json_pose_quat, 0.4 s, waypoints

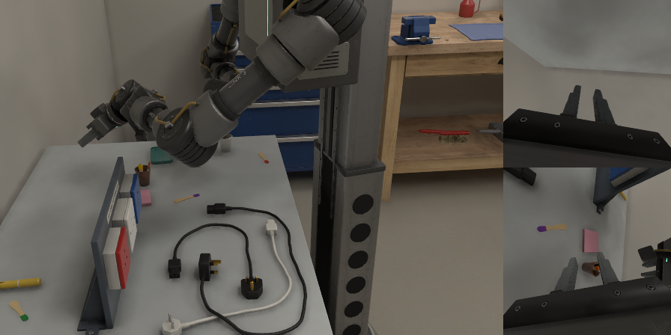R 326 -145 104, 69 34 -63, 62 18 77, 36. L 559 -203 154, 66 -41 -63, 54 84 1, 24. Base. Camera 502 1205 753, -24 -85 -46, -96 29 -2
{"right": {"position": [0.326, -0.145, 0.104], "rotation": [0.204, 0.520, 0.739, 0.376], "gripper": 0.036}, "left": {"position": [0.559, -0.203, 0.154], "rotation": [0.414, 0.254, 0.866, -0.118], "gripper": 0.024}, "base": [0.000, 0.000, 0.000]}

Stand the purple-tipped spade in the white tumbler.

{"right": {"position": [0.324, -0.105, 0.097], "rotation": [0.073, 0.797, 0.462, 0.382]}}
